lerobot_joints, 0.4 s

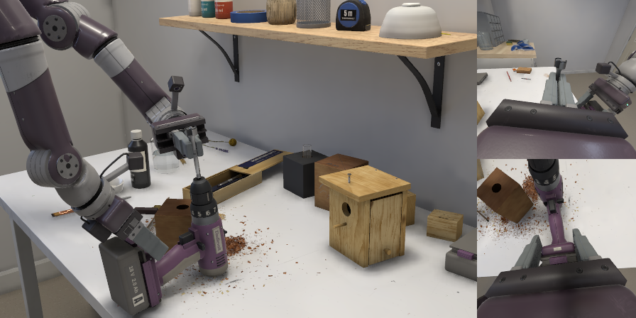R joints 4 73 3 93 115 33 15, 555 -115 106, 42 46 -78, 75 -67 1, 62. L joints -3 63 60 17 -65 -69 -151, 624 -31 251, 49 -87 -3, -87 -48 -10, 7. Torso joints 828. Camera 886 -1005 559, -18 93 -31, 98 17 -4
{"right_j1.pos": 4.1, "right_j2.pos": 73.4, "right_j3.pos": 2.7, "right_j4.pos": 93.0, "right_j5.pos": 115.4, "right_j6.pos": 32.9, "right_j7.pos": 15.1, "right_grip.pos": 66, "left_j1.pos": -3.1, "left_j2.pos": 63.3, "left_j3.pos": 60.1, "left_j4.pos": 17.2, "left_j5.pos": -65.1, "left_j6.pos": -68.9, "left_j7.pos": -150.8, "left_grip.pos": 7, "t1.pos": 828.0}

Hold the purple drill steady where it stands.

{"right_j1.pos": 4.0, "right_j2.pos": 73.3, "right_j3.pos": 2.7, "right_j4.pos": 93.0, "right_j5.pos": 115.3, "right_j6.pos": 32.9, "right_j7.pos": 15.1, "right_grip.pos": 55, "left_j1.pos": -3.0, "left_j2.pos": 63.9, "left_j3.pos": 59.6, "left_j4.pos": 16.9, "left_j5.pos": -65.2, "left_j6.pos": -68.9, "left_j7.pos": -150.6, "left_grip.pos": 0, "t1.pos": 828.0}
